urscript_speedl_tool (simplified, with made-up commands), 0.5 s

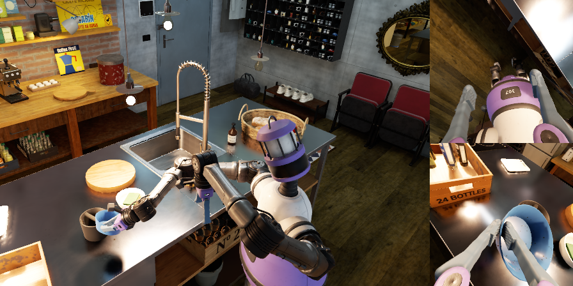R -385 1020 1026, -80 59 13, 16 -1 99, 2. L 0 849 959, 0 100 0, -29 0 96, 100. Camera 1190, 3 51 86, 100 -5 0

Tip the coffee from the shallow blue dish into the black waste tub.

right: speedl(in_tool([-0.183, -0.039, 0.012, -0.39, -0.29, -0.27]), a=5)
right: rq_move(255)
left: speedl(in_tool([0.000, 0.000, 0.000, 0.00, 0.00, 0.00]), a=5)
left: rq_move(0)
